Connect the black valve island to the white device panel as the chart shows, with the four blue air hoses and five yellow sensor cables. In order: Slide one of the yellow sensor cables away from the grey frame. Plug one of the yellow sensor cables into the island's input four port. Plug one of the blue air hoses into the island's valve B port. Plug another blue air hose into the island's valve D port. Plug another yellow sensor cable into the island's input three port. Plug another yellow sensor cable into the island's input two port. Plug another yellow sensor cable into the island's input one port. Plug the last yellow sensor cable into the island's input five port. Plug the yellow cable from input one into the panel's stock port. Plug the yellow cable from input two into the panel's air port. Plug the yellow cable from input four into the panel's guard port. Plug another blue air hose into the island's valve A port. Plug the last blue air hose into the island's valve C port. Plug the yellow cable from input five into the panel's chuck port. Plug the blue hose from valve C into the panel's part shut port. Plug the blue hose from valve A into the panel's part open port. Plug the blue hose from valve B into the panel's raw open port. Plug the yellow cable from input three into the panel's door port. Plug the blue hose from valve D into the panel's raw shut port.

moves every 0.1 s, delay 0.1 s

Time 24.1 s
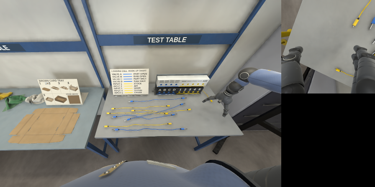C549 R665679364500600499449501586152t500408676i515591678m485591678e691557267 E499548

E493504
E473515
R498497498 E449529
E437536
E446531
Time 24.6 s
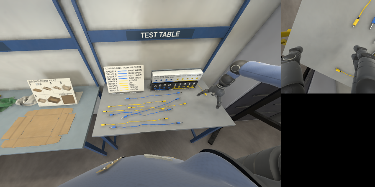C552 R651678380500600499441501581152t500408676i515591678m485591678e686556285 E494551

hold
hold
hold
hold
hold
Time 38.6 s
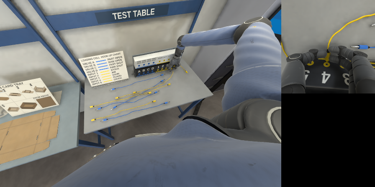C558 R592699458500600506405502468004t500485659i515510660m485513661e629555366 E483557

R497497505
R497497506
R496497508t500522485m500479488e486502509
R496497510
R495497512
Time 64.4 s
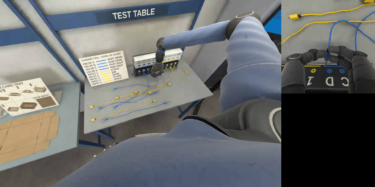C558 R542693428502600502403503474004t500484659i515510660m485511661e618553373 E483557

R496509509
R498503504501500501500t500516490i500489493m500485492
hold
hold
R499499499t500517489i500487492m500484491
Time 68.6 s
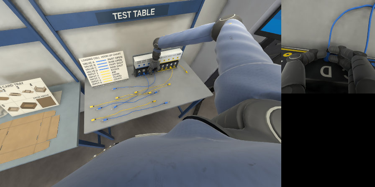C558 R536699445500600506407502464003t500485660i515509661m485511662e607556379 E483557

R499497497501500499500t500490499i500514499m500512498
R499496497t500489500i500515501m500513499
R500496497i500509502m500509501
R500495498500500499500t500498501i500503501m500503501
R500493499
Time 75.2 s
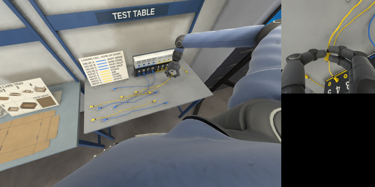C558 R580685420507600498409507540004t500484659i515510660m485512661e645551354 E483557

R506506532500468496500t500509494i500493496m500491495e478499518
R504511532501469496500e478502517
R502515532501470497500
R499518529501474497500t500511494i500492496m500490495
R496518525502480498500
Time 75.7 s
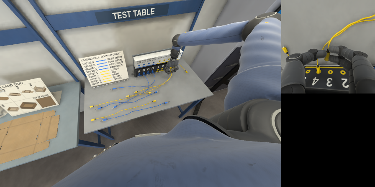C558 R583690437512599502402513487004t500484659i515510660m485512661e633550364 E483557

R495516518502489498500t500512493i500491495m500489494
R496512512501496499500
R496506507
R498502502
Rt500513491i500490493m500487493
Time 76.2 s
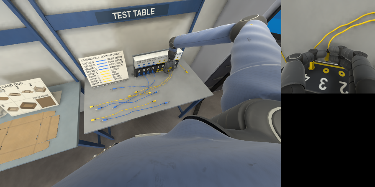C558 R581698447514599505406515468004t500485659i515510660m485512661e625554369 E483557

R500498498501500500500
hold
Rt500514490i500489493
R498499500
R497499505501499500500t500515490i500488493m500486492
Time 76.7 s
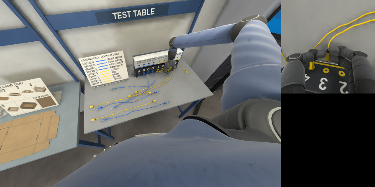C558 R581698447514599506406515469004t500485659i515510660m485512661e625554369 E483557

R496498510502498500500
R495498513502498501500
R495499513502499501500t500516489i500487492m500485491e489501506
R497499509e490503506
R498497506t500517489m500484491e492504505
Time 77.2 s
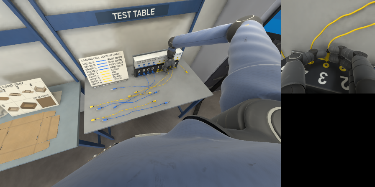C558 R579700453513599509407515467004t500485659i515510660m485512661e622555371 E483557

R497498505t500518488i500486491
R497496506
R497498506i500485491m500483490
R497498508
R496497510t500519487i500484490m500482490
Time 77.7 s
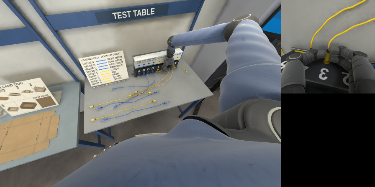C558 R578699457513599509407515467004t500485659i515510661m485512661e619555373 E483557

R495497511
R496498510
Rt500521485i500482488m500480488
R498498505
R498498502
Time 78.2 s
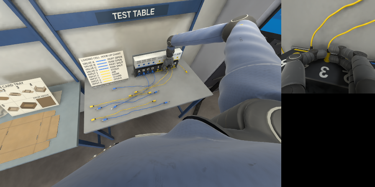C558 R578699459513599509407515467003t500485659i515510661m485513661e618555374 E483557

R499498501
R499498500
hold
R498498500
hold
hold
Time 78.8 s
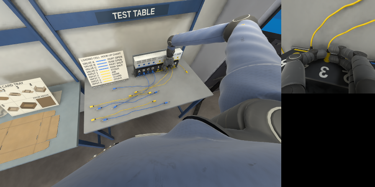C558 R578698458513599510407515467003t500485659i515510661m485512661e619555373 E483557

R499498499t500520486i500484489m500482489
R499498498t500508494i500496495m500493495
R499498497500499499500t500495500i500509498m500506498
Rt500490500i500514500m500511500
R500497498500500499500t500488501i500515501m500512500
R500495498t500492500i500509501m500508501
R499494498500500499500t500498500i500503500m500503500
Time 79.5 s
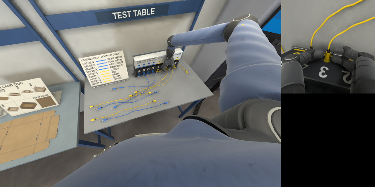C558 R578698457514599510407516467025t500475659i515523660m485523660e619555372 E483557

R499492498
R499486495i500499500
R497479490
R490475481500503500500e506488497
R482475471500506500500e506487497
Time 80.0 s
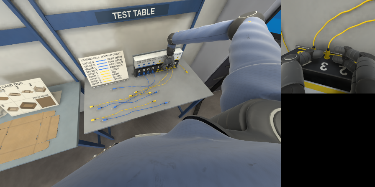C558 R577691454514598510407517467026t500475659i515524660m485524660e622552371 E483557

R474481463499513501500
R470489458499520502500
R468495458499524502500
R468499459498527503500
R468500461498528504500
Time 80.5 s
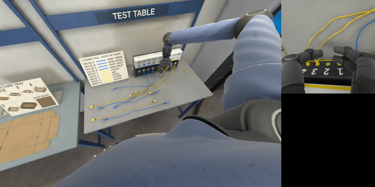C558 R562685434514599506401514499026t500475659i515524660m485524660e625549369 E483557

R469500461499529503500
R470499462500530503500e498506501
R471500463500529504500e498506501
R471500463500529504500e499510500
R471500462500529503500e499512500
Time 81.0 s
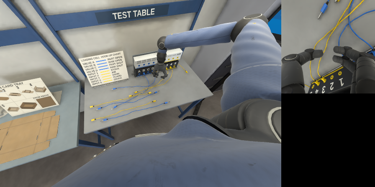C558 R547686414509600500415508551026t500475659i515524660m485524660e625553369 E483557

R470500462501529503500e497512501
R470500461501528503500e497511501
R469501460501526503500e495512502
R470504460502524502500e492512504
R473507464501520501500e490514505
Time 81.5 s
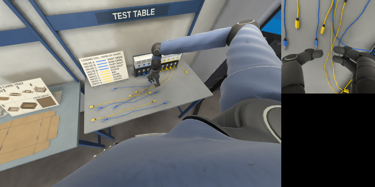C558 R530686393504600500452502588026t500475659i515524660m485524660e623558370 E483557

R477509470501515501500e489513505
R483510478500509501500
R489508485500504501500
R494505491
R498502496
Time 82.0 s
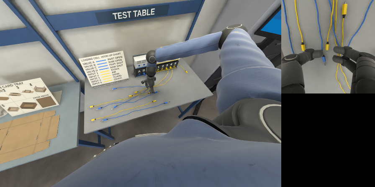C558 R521692381503600501471500596026t500475659i515524660m485524660e617564373 E483557

hold
hold
R499503498
R499509498
R499514498500501501500
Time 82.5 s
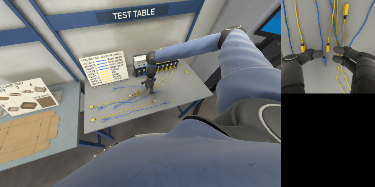C558 R520693381503600501470500596026t500475659i515524660m485524660e616565373 E483557

R499518498499501502500
R499520498
R500520498500501501500e500510498
R499517498
R499513499
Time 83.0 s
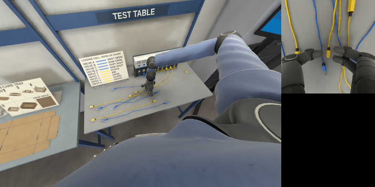C558 R520705380501600499472501596026t500475659i515524660m485524660e616572373 E483557

R499508499
R500504498
R500501498
hold
hold
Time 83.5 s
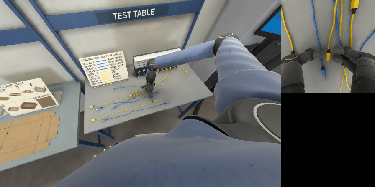C558 R520708380500600500472501596026t500475659i515524660m485524660e615574372 E483557

Rt500504500i500496500m500496500
Rt500505500i500495500m500495500
R499498499501501499500i500495500m500495500
Rt500503500i500495500m500495500
Rt500503500i500495500m500495500
R499499499500500499500t500503500i500495500m500495500
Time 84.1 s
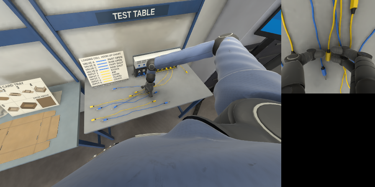C558 R520708380501600500473500596015t500480659i515517660m485518660e615574373 E483557

Rt500504500i500495500m500495500
Rt500504500i500495500m500495500
Rt500504500i500495500m500495500
Rt500499500i500495500m500499500
Rt500501499i500500499m500498499
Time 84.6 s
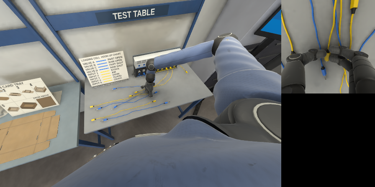C558 R520708380502600500473500596005t500484660i515511660m485513661e614574373 E483557

R500498499t500509494i500494496m500492495
R500493499t500518488i500489492m500486491
R499487499t500522485i500484490m500482489
R500477499500497500500
R501467500499492500500t500522485i500483490m500480488e507480500
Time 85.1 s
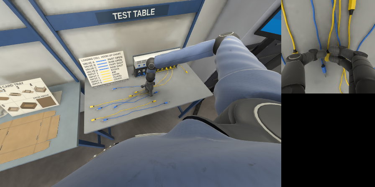C558 R520705380502600500472500596004t500485659i515510660m485513661e615573373 E483557

R506459506499486499500e511473499
R514456513498481498500t500522485i500482489e513471497
R523464523498476498500e518475493
R531476531498473498500e521481490
R535488534497472498500e517486491
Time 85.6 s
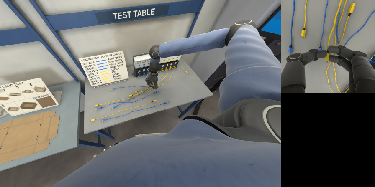C558 R529685388503600499441503581003t500485659i515509661m485513661e622559371 E483557

R536497535498471497500e512491493
R535501535499471497500e510493494
R535502534499471497500e507492496
R535501533499470497500
R535501533500470497500
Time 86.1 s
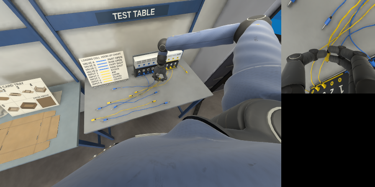C558 R548685408508600497408509538003t500485659i515509661m485513661e628553367 E483557

R535502535501471497500
R535504537501472497500e501496500
R531509540501473497500
R525514541501476497500
R514518536501481497500
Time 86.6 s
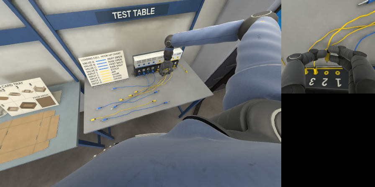C558 R567688429512599502402513485003t500485659i515509661m485513661e630550366 E483557

R504520531502486498500
R498517522502492499500
R496512513
R497507505e489505506
R497502501
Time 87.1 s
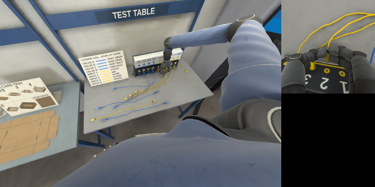C558 R569697442514599505406515468003t500485659i515509661m485513661e622555371 E483557

R498499500
hold
hold
hold
R497498504501500500500
R495498510502500500500
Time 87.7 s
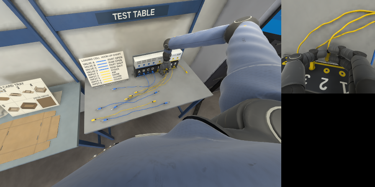C558 R569700443514599506406515469003t500485659i515509661m485513661e621556371 E483557

R494498513502500501500
R494499512502500501500
R496498509
R497497506
R497497505
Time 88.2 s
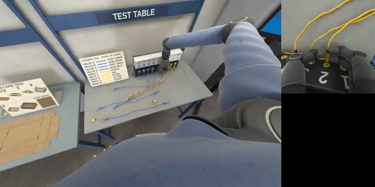C558 R567700449513599508406515469003t500485659i515509661m485513661e618557373 E483557

R497498505
R497498506
R497498508
R496497510
R496497511501500500500
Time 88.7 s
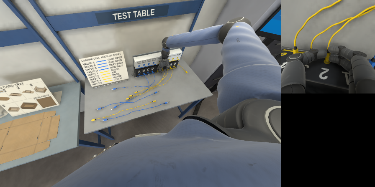C558 R566700453513599508406515469003t500486659i515509661m485513661e615558375 E483557

R496498509
hold
R498498505
R499498502
R499498501
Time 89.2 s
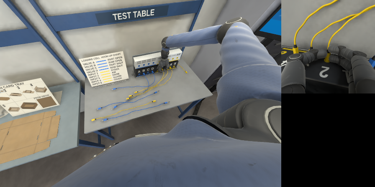C558 R565700455513599509406515469003t500486659i515509661m485513661e614558376 E483557

R499498500
hold
hold
R499498499t500520486i500485489m500481489
R499498497500500499500t500508493i500496494m500493494
Rt500494500i500510498m500506498
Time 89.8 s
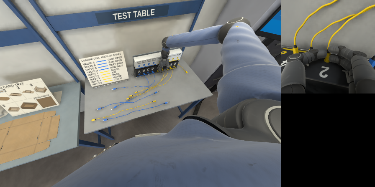C558 R565700454513599509406515469003t500486659i515509661m485513661e615558375 E483557

R500497497t500489500i500515500m500511500
R500496497t500488501i500515501m500512501
R500495498501500499500t500492500i500509501m500508501
R499495499t500498500i500503500m500503500
R499493498500500499500
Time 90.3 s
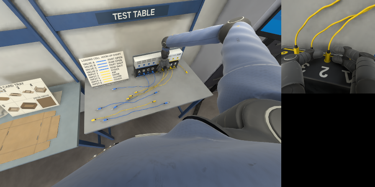C558 R566699453514599510406516469027t500474659i515524660m485524660e615557374 E483557

R500485495i500499500m500499500e501493500
R503477491e507487497
R515473488500505500500
R528475488500512501500
R536484490499521501500
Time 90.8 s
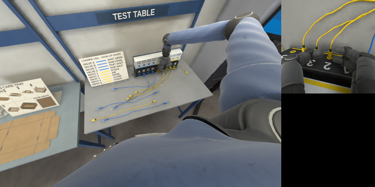C558 R567692450515598510406517470027t500475659i515524660m485524660e620552372 E483557

R537490493499530502500
R534496494499535502500
R532498494499536501500e509507493
R528498495500535501500e507505495
R527498497501535502500
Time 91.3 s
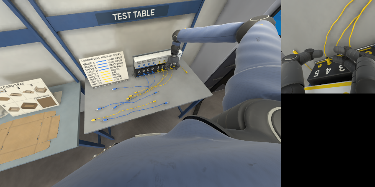C558 R586686446514599502403514520026t500475659i515523660m485524660e631553365 E483557

R526498498501535502500
R526498499501536501500
R523499501501536501500
R522500503501535501500e502508497
R522499506502535501500e502506497
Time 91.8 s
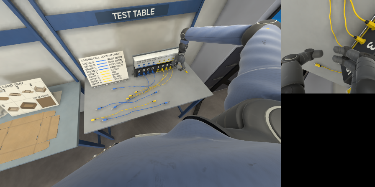C558 R602685446509599494442510581026t500475659i515523660m485524660e637556361 E483557

R522498507502535501500
R522498505502535501500
R521499505502535500500
R522499507503536500500
R522499509503536499500e499508499
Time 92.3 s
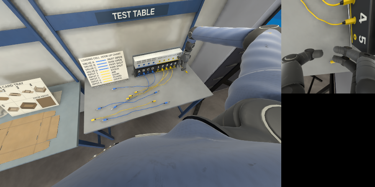C558 R614686449503600493506507600026t500475659i515523660m485524660e640559358 E483557

R523499509502535499500e496507501
R523500509502535499500e495509502
R526502507502534499500e496510501
R527503507502533499500
R525506508502529498500
